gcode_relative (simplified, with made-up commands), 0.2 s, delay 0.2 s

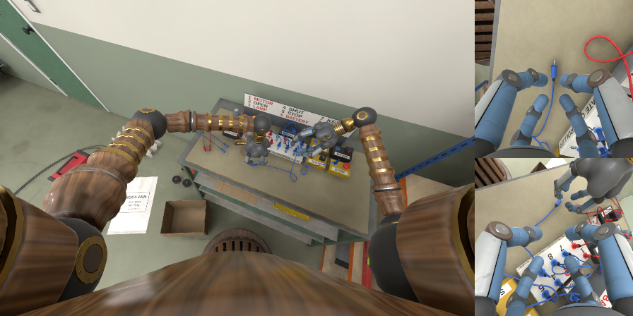R 572 -308 213, 1 68 -74, 100 -5 -3, 58, tips 0 -39 179, 39 0 179, 0 39 179, -39 0 178. L 569 -100 100, 0 0 -100, 73 68 0, 34, tips 0 27 179, 27 0 179, 0 -27 179, -27 0 179. Base. Head 0 60. Camera 104 -3 919, 50 0 -87, 0 -100 0

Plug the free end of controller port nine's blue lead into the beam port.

T1 G91 G1 X0.5 Y0.0 Z0.5 A0.2 B-0.1 C0.3 S57.8
T2 G91 G1 X0.0 Y0.0 Z0.0 A0.0 B0.0 C0.0 S34.0
